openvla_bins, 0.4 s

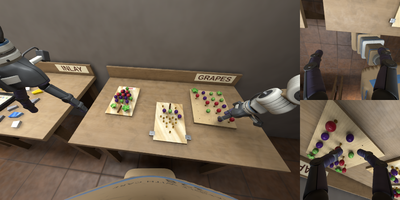R 408 83 555, -4 34 94, -85 48 -21, 33, tips 0 -25 146, 0 25 147. L -272 26 294, 0 67 75, 100 0 0, 126, tips 0 75 146, 0 -74 147. Base. Camera 558, 0 -67 -75

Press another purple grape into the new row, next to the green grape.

135 131 130 128 128 128 67 128 128 128 128 128 128 128 128 128 128 128 128 255 128 128 128 128 128 128 128 128 128
